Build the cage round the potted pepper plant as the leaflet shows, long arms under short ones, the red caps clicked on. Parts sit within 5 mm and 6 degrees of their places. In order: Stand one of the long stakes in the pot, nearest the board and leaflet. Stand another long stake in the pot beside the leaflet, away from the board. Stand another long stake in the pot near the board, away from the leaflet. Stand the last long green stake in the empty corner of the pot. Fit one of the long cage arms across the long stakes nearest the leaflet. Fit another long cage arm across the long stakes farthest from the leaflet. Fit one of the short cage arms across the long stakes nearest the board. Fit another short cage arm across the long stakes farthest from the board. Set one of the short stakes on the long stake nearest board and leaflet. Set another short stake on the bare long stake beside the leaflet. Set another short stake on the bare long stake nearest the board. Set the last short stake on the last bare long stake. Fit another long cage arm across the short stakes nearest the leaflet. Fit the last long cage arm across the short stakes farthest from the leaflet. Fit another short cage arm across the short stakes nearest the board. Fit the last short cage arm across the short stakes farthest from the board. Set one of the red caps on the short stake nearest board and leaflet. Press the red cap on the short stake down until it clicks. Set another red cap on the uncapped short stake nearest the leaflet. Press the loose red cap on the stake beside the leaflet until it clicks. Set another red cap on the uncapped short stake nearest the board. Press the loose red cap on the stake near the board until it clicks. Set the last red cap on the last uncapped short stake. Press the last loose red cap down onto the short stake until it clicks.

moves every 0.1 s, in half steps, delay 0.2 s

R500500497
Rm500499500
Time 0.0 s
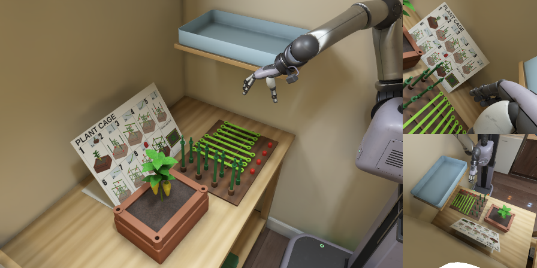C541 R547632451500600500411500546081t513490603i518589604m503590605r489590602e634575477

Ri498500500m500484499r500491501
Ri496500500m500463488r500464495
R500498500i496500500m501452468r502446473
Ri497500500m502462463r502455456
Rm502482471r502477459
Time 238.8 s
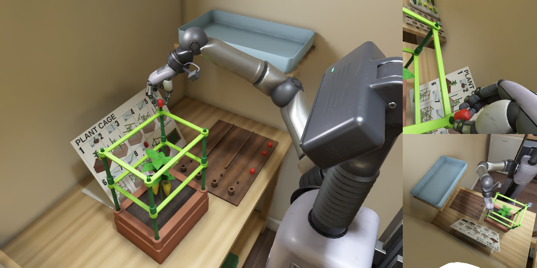C541 R472626432499600500400499495011t513528605i520552605m505551605r491537547e561616430

R500510497
R500512497
R500510497
R500508497
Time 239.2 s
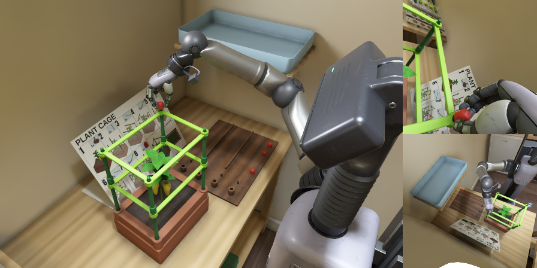C541 R472628432499600500400499495011t513528605i520552605m505551605r491537547e562617431

hold
hold
hold
Rt500506498i500497499
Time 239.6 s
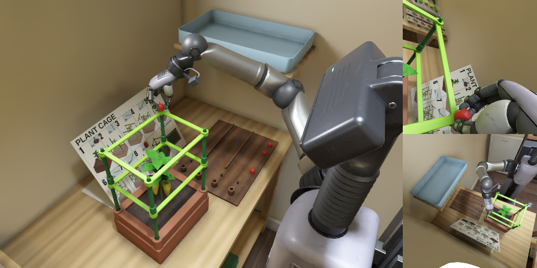C541 R472630432499600500400499495011t513528605i520552605m505551605r491537547e562618431

Rt500502500i500499500m500499500
Rt500499500i500501500m500501500
Rt500498500i500502500m500502500
Rt500497500i500504500m500504500
Rt500496500i500505500m500505500
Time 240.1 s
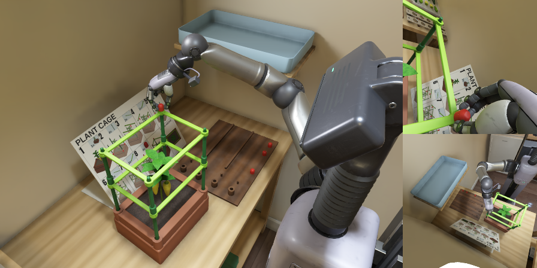C541 R472630432499600500400499495013t513527605i520553605m505552605r491537547e562618431

Rt500494500r500499503
Ri500501500r500498505
Rr501498505
Rt500499500r500498505
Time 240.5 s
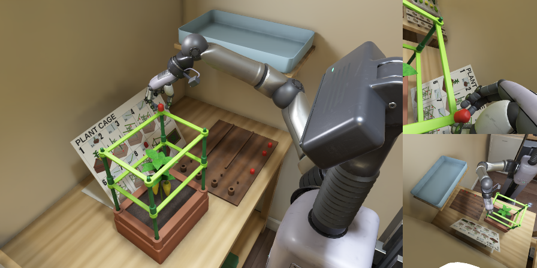C541 R472630432499600500400499495023t512522605i520558605m505557605r491536548e562618431

Rr500499504
hold
hold
R500488497
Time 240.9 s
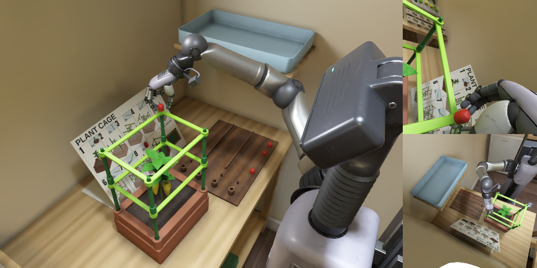C541 R472630432499600500400499495024t512520605i520557605m505557605r491534555e562618431

R500478497
R499468496
R496466495
R498474494
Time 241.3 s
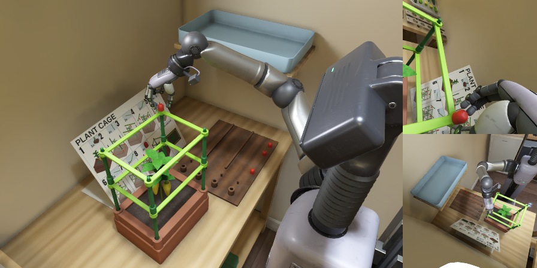C541 R472627432499600500400499495024t512520605i520557605m505557605r491534555e562616430

hold
hold
hold
hold
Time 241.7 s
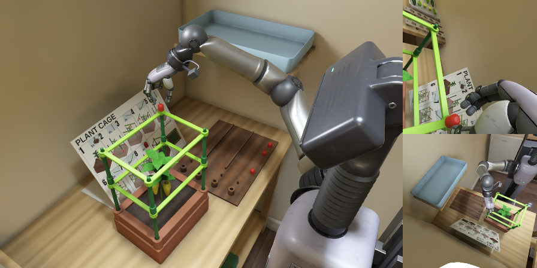C541 R472624432499600500400499495024t512520605i520557605m505557605r491534555e561615430

Rt500507500i500495500m500495500
hold
Rt500507500i500495500m500495500
Rt500507500i500495500m500494500
Ri500495500m500495500
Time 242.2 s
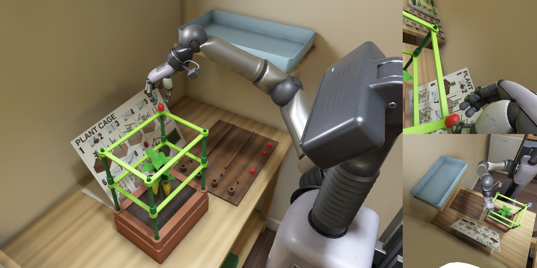C541 R472624432499600500400499495015t512526605i520553605m505554605r491534555e561615430

Rt500503499m500497500
Rt501513495i499494498m500494497r500500499
Rt500501500i500498500m500498500r501500500
R499502498i500499500
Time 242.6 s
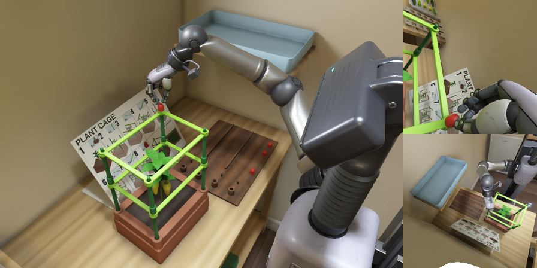C541 R472624432499600500400499495005t513531605i520548605m505549605r491534555e561615430

R497510497t500495502r500500501e500510503
R496516498e501516504
R497520497
R499522498
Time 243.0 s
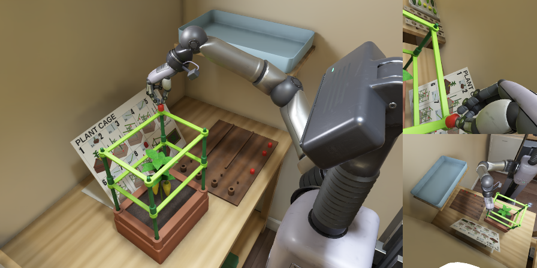C541 R471626432500600500400500495002t513532605i520547605m505547605r492534556e560616430

R499528498
R497534500
R494540502m500498499
R494540502t500499500m500496498
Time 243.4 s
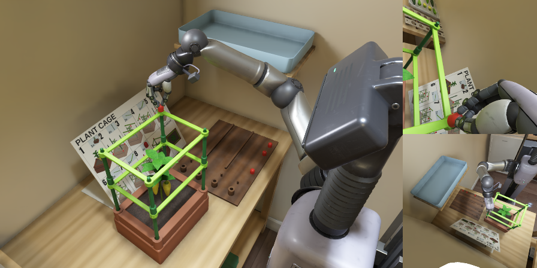C541 R472627431498600500400498495003t513533604i520547605m505549606r491534556e561617430

hold
R494526502m500494498
R495508504t501505498i499497499r500500499
R497488503t501508498i499496499m500494498r500500498
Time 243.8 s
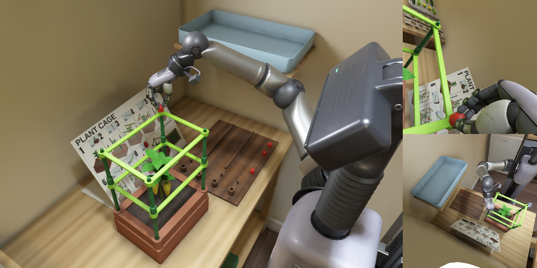C541 R472628431497600500400497495005t512531604i520547605m505550606r491534556e561617431

R498468501
R499462498i499497499r500500498
R502468496
Rt500496502i500502501m500502501r500500502
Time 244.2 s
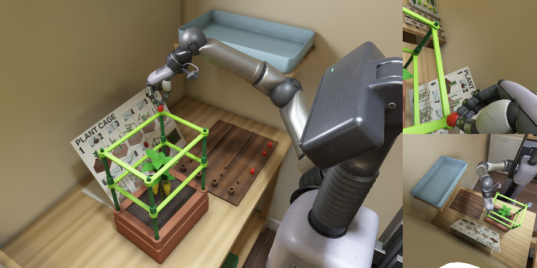C541 R471624432500600500400500495000t513536603i520545605m505545605r491534554e560615430

R502494496
hold
Rt500498500
R500496497500502500500t500496500i500503500m500503500
R504482499500506500500t500488500i500512500m500512500
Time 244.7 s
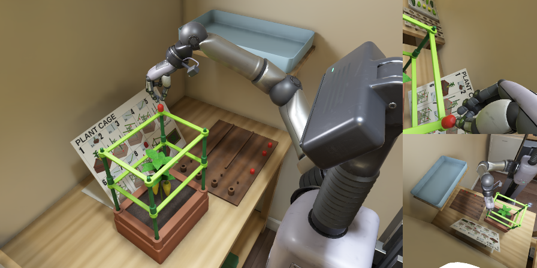C541 R471622432500600500400499495002t512532605i520547606m505547606r491534556e560614429

R513470503500510500500t500487500i500513500m500512500
R533474509501516502500m500510500e525498505
R557492513501524502500e553512514
R584522517500532500500
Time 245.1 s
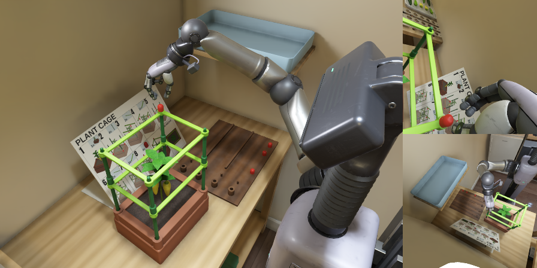C541 R472620432499600500400499499022t512522605i520557606m505557606r491534556e560613429

R603546519500540500500
R610566519500546500500
R612576517500548500500
R607582521499548498500
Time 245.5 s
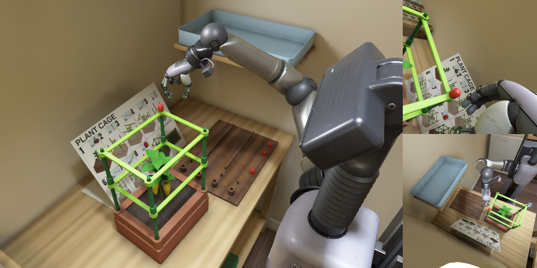C541 R486624436499600500402499518028t512519604i520560606m506560606r491534556e572616432

R602584528499546498500
R597586537499546498500
R593588545500546497500
R590588553500548497500
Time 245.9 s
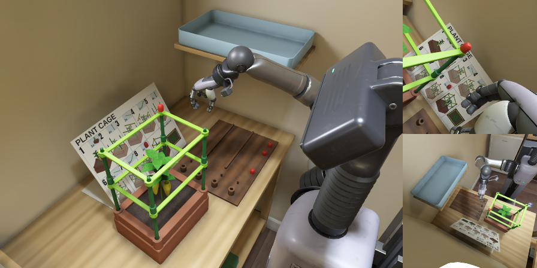C541 R507639441499600500412499547028t512519604i520560606m506560606r491534556e596628431

R586588559502548499500
R583588564500548500500
R581588565500548500500
R581588568499548498500e561528464
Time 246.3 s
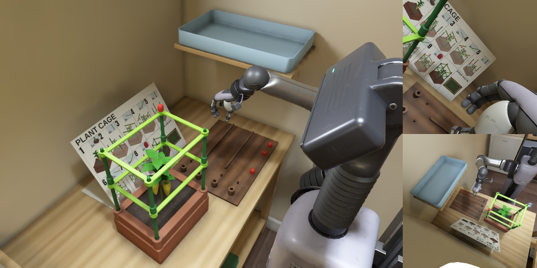C541 R520653449499600500426499567028t512519604i520560606m505560606r491534556e606635428

R579586569502548499500
R581584571502546499500
R581584571502546499500
R582582570500548500500
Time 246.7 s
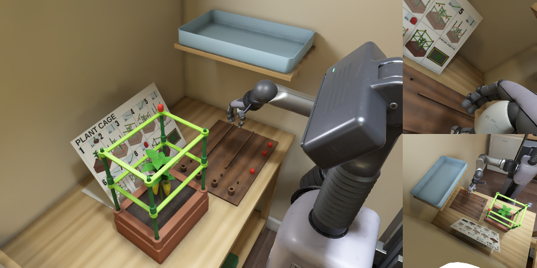C541 R534667460499600500448500585028t512519604i520560606m505560606r491534556e616640421

R584582568500548500500
R588578568500548500500
R593578567502548499500
R594576562502548499500
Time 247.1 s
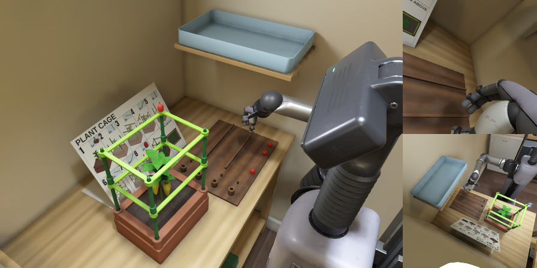C541 R550683474499600500476500597028t512519604i520560606m505560606r491534556e623643416

R595576560502548499500
R594580555500546500500
R586582549500544500500
R567580538500536500500
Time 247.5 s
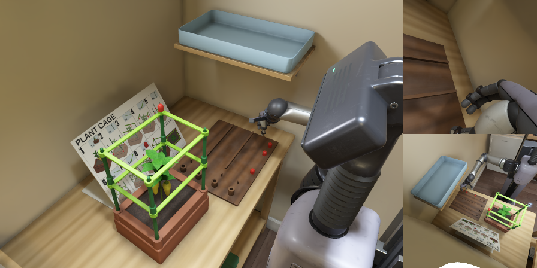C541 R564695483500600500501500600028t512519604i520560606m506560606r491534556e625644414

R546572525502526499500
R523550512
hold
hold
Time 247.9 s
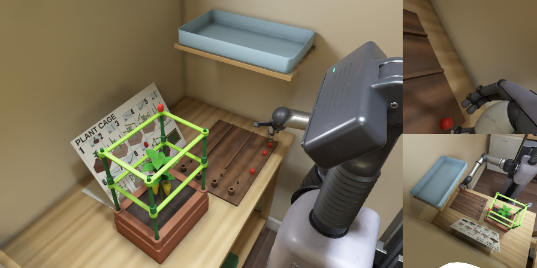C541 R576709490500600500521500598028t512519604i520560606m506560606r491534556e624644415

hold
R499498498
hold
hold
hold
R497498500
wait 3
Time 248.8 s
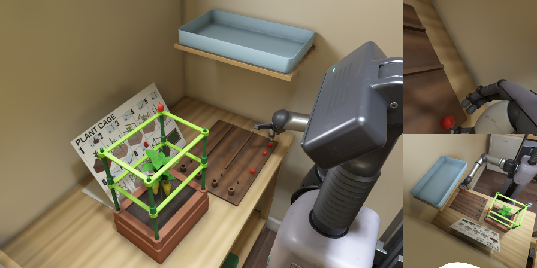C541 R576710490500600501522499598028t512519604i520560606m506560606r491534556e623644416

R497516500497500500500
R497534500
R497544500
R499540498
R499528498
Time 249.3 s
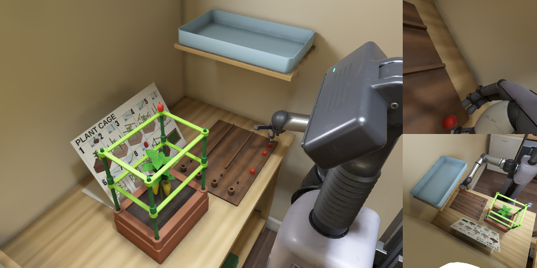C541 R576713490500600499522500598028t512519604i520560606m506560606r491534556e622644417

R500516497
R499508498
hold
hold
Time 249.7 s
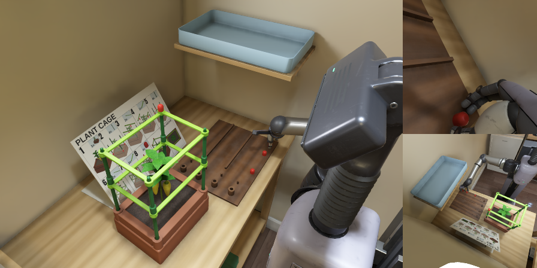C541 R576718490500600499522501598028t512519604i520560606m506560606r491534556e620644418

hold
Rt500505500i500495500m500495500
Ri500494500m500494500
Rt500505500i500494500
Rt500505500i500494500m500494500
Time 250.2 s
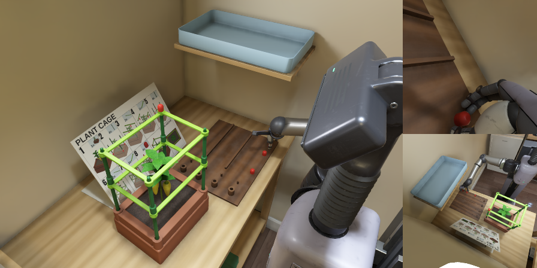C541 R576719490500600499522501598027t512519605i520559606m505559606r491534556e620644418

Rt500504500i500494500m500494500
Rt500504500i500494500m500494500
Rt500499500i500494500m500499500
Ri500495500m500500499
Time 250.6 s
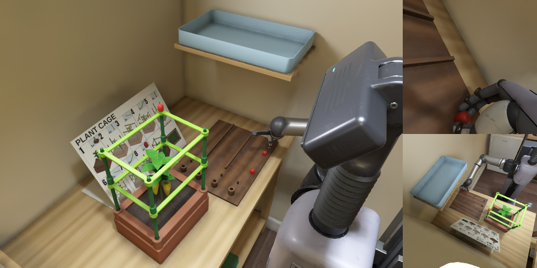C541 R576719490500600499522501598014t513525605i520551606m506552606r491534556e620644418

Rt501507498i500498499m500496498r500500499
Rt501512497i499498498m499494498r500500497
Rt501508498i499500499m500496499
Rt501507499i499498499
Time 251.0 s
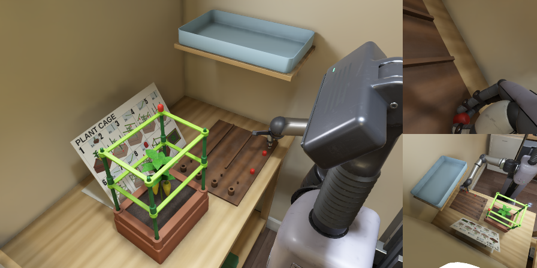C541 R576719490500600499522501598013t512524605i520547606m506551605r491534556e620644418

Rt500507498i499497499m500496498r500500498
Rr500500498
Rr500500498
Ri500496499m500495498r500501498
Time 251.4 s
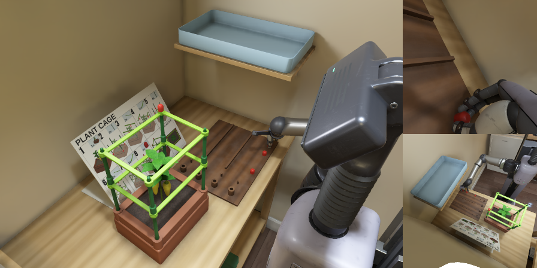C541 R576719490500600499522501598011t513526605i520549606m506550606r491534553e620644418

hold
R499486498r500501498
R499464498t500508498
R493438495500494500500
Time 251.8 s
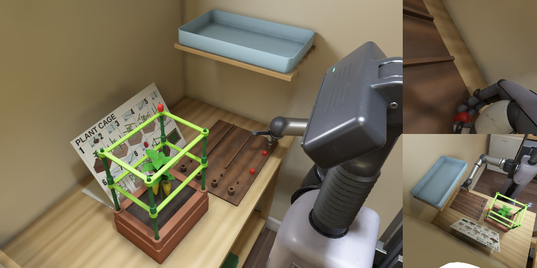C541 R576719490500600499522501598011t513526604i520548606m506550606r491535550e620644418

R483420485500488500500r500501499
R466412474500480500500
R446408462500476500500t501509498
R426410450500472500500
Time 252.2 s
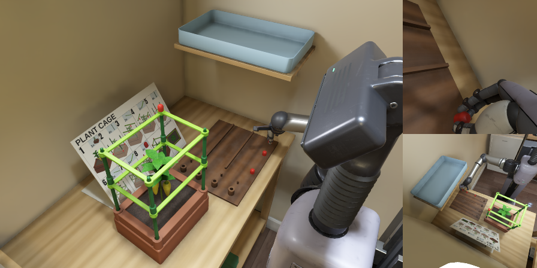C541 R575711489500600499519501598011t512526604i520548606m506550606r491535549e623644416

R411414441500472500500m499494498r500500499
R403418434500470500500
R398422431500470500500i499496498
R396424429500468500500
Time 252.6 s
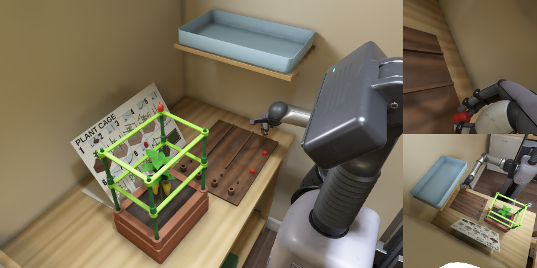C541 R564696482500600500504500600011t513526605i520548606m506550606r491536548e625644414

R396424429500470500500
R399420433500470500500
R400416434500470500500
R402412436500468500500
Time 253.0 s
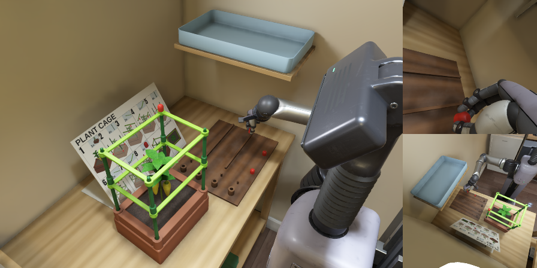C541 R545681470500600500484500599010t513526605i520548605m505550606r491536547e618642420

R403410437500468500500
R405406440500468500500
R408402441500470500500
R409402442500470500500
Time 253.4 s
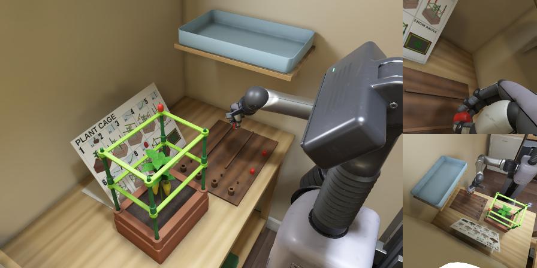C541 R528667459500600500467500594010t513526605i520548605m505550606r491536547e608637427

R411400441500470500500
R411402441500468500500
R410402439500468500500e412450515
R408404438500468500500
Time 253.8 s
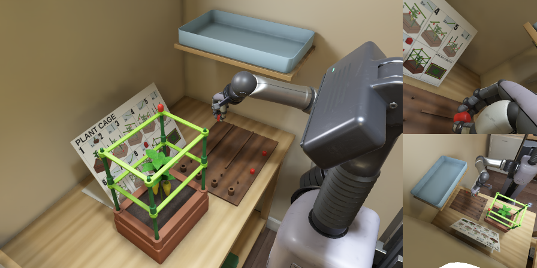C541 R513650450500600500451500587010t513526605i520548605m505550606r491536547e595628431

R407408433500470500500
R408412431500470500500
R404416426500470503500
R403426422500476503500
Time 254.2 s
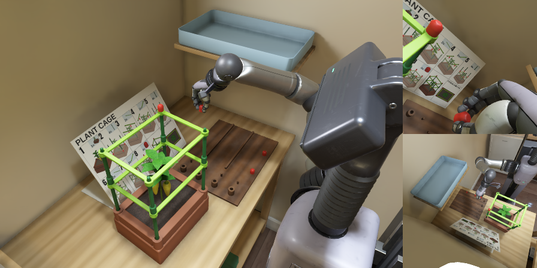C541 R500636441501600500437500578010t513526605i520548605m505550606r491536547e583622433

R401436416e396448471
R400448408500494500500e392452462
R398460403e391456452
R398474400e395460444
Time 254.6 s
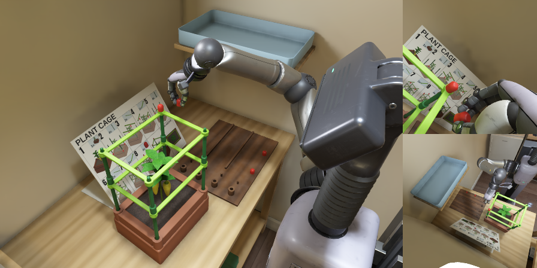C541 R483623429500600500427500568010t513526605i520548605m505550606r491536547e567612430

R400484396e397466437
R402492394e401474431
R402500394e401482423
R400506396e405488415
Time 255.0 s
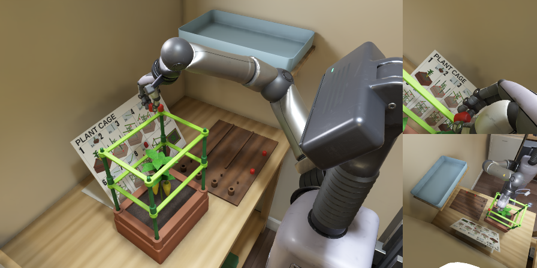C541 R466618413501600500426501567010t513526605i520548605m505550606r491536547e548605421

R401510397e409492407
R413516411t499509497i499497499m500494497e422500414
R433526430e441508434
R458526457
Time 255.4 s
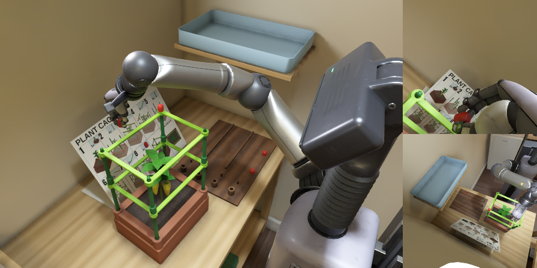C541 R447619394501600500426501568010t513526605i520548605m505550606r491536547e528602403

R481518480
R494506492
hold
hold
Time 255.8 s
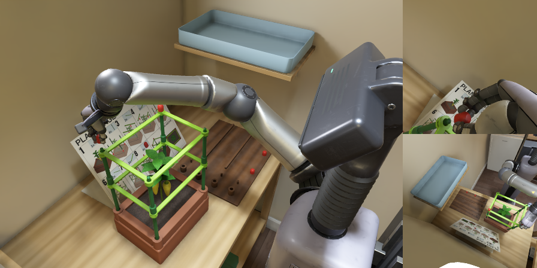C541 R439623387500600500426500568010t512526604i520548605m505550605r491536547e524603398

hold
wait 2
R504498499
hold
hold
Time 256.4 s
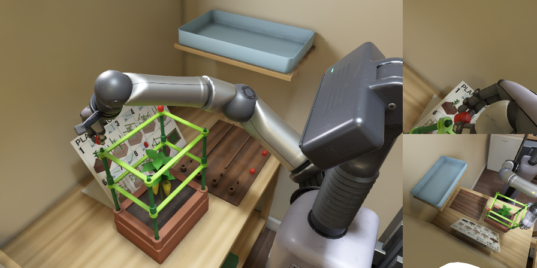C541 R439623387500600500426500567010t512526604i520548605m505550605r491536547e524603398

hold
Rt501509498
hold
hold
R497512497504500499500
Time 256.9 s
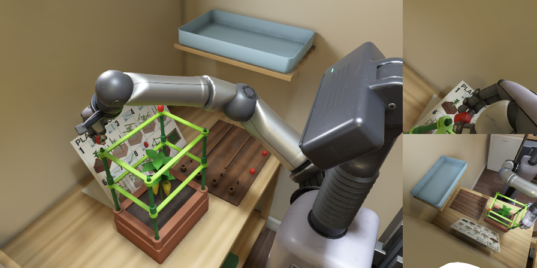C541 R439623387500600500426500567010t512526604i520548605m505550605r491536547e524603398

R496522495507500499500
R496526495507500499500
R499520496504500499500
R502514499
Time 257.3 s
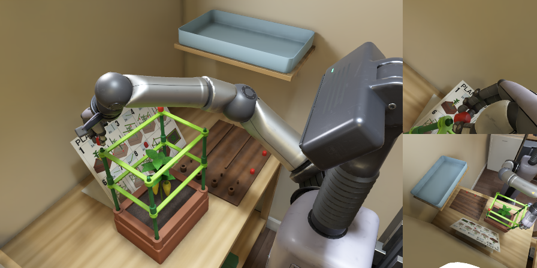C541 R439625387501600502426499567010t512526605i520548605m505550605r491536547e523604398

R502510499
R502510499
R502510499
R502510499
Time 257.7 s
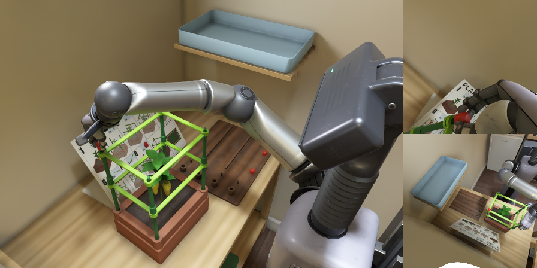C541 R439628387501600503426498567010t512526605i520548605m505550605r491536547e523604399

R502508499
hold
hold
hold
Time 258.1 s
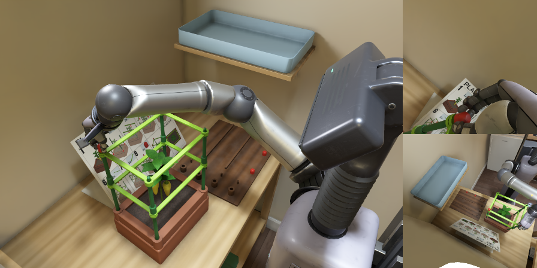C541 R439630387501600504426498567010t512526605i520548605m505550605r491536547e524605400

Rt500507498i499498499m500496498
Rt500502500i500499500m500498500
Rt500499500i500501500m500501500
Rt500498500i500502500m500502500
Rt500497500i500504500m500503500
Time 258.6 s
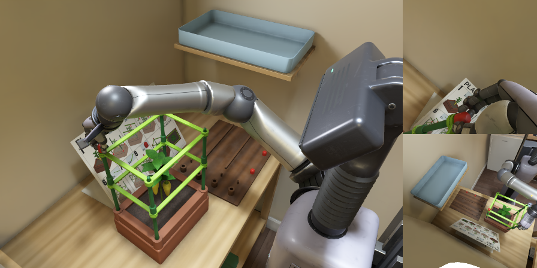C541 R439630387501600503426498567012t512525605i520548605m505550606r491536547e524605400

Rt500496500i500505500m500504500
Rt500496500i500507500m500506500r500499504
Rt500498500
Ri500504500r500499504
